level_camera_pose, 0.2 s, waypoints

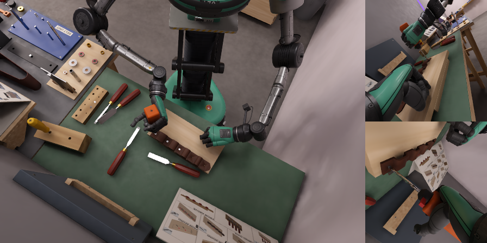R -110 738 211, -66 4 -75, 75 13 -65, 14, tips 17 -2 123, 18 30 91, 4 24 82, -8 23 82, -22 47 108. L 124 865 234, -41 91 0, 91 41 1, 0, tips 21 -44 81, 18 -48 125, 6 -44 74, -10 -40 66, -22 -39 60. Base. Camera 1732, 3 94 33, 100 -4 0
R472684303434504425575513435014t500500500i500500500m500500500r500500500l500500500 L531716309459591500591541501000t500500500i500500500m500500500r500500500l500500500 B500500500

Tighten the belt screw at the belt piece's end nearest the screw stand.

R472681302434503425575511434001t497506501i498495488m499497488r501496487l500496498 L532708303459591500591541501000t500499500i499500500 B499500500
